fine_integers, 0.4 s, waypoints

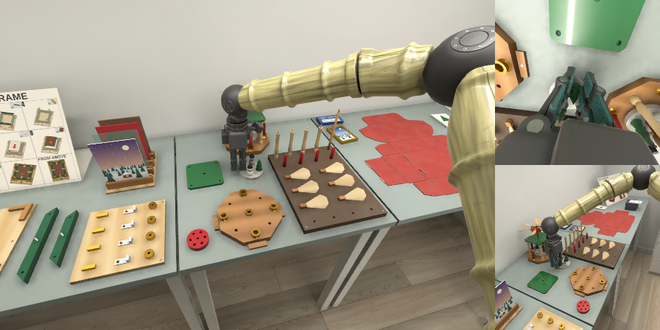R 744 153 37, -1 0 -100, 97 26 -1, 19. Camera 133 14 574, 74 13 -66, 17 -99 0
74407,15263,3698,-19103,-24853,21,1883

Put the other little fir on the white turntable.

74402,15268,3675,-19063,-24800,-71,3383
